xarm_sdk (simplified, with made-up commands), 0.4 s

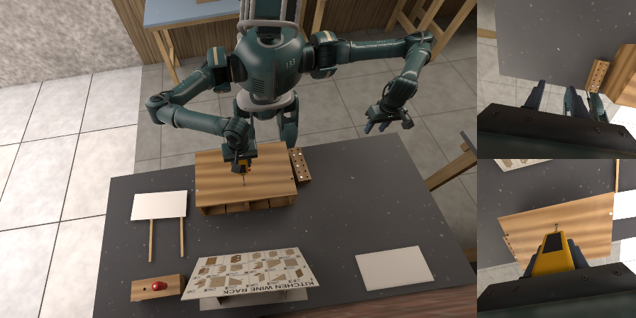R 455 -174 327, 1 0 -100, 1 -100 0, 42. L 379 335 317, 0 0 -100, 0 -100 0, 44. Base. Camera 862 -168 1105, -49 -2 -87, 11 99 -8
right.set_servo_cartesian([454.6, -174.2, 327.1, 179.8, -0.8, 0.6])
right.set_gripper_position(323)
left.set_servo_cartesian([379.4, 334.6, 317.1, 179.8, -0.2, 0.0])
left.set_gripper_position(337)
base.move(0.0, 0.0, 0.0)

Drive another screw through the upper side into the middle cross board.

right.set_servo_cartesian([453.9, -174.9, 319.8, 179.7, -0.4, 0.3])
right.set_gripper_position(249)
left.set_servo_cartesian([380.0, 334.4, 317.0, 179.8, -0.1, 0.0])
base.move(0.0, -0.1, 0.0)
